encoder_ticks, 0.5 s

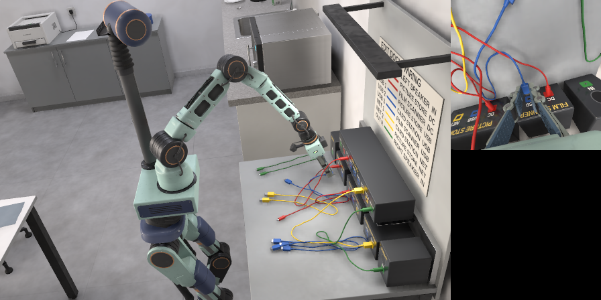R joints -30 49 -16 98 19 13 5, 628 164 60, 39 1 -92, 1 100 1, 17. Torso joints 398. Base. Camera 313 -1231 1160, -6 83 -55, 99 -2 -13
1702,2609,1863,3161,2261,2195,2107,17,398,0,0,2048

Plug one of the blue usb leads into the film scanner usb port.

1715,2650,1858,3083,2257,2237,2110,0,398,0,0,2048
